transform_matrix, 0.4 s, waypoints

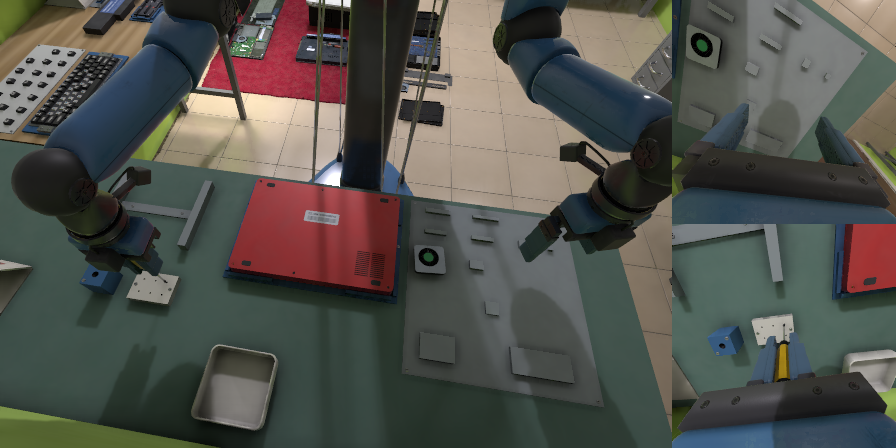R 602 -320 92, -1 0 -100, -5 100 0, 18. L 480 339 135, 0 0 -100, -30 95 0, 94. Base. Camera 794 19 633, -51 -7 -86, -16 99 2
right matrix: -0.999 -0.053 -0.007 0.602 -0.053 0.999 0.001 -0.320 0.007 0.001 -1.000 0.092; gripper: 0.018
left matrix: -0.954 -0.298 0.002 0.480 -0.298 0.954 0.000 0.339 -0.002 -0.001 -1.000 0.135; gripper: 0.094
base: 0.000 0.000 0.000

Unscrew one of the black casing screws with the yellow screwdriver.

right matrix: -0.998 -0.062 -0.006 0.602 -0.062 0.998 0.001 -0.320 0.006 0.001 -1.000 0.090; gripper: 0.000
